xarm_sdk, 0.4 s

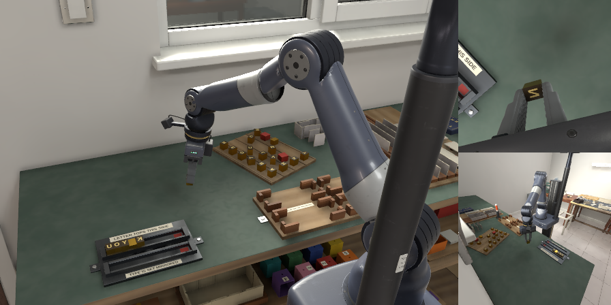R 543 267 97, 6 14 -99, 92 -38 0, 23. Base. Camera -387 527 728, 80 -32 -50, -36 -93 1
arm.set_servo_cartesian([542.7, 267.0, 96.6, 179.9, -8.7, 67.7])
arm.set_gripper_position(178)
base.move(0.0, 0.0, 0.0)

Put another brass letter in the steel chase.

arm.set_servo_cartesian([466.8, 353.0, 97.2, 180.4, -8.7, 83.6])
arm.set_gripper_position(0)
base.move(-0.1, -0.2, 0.0)
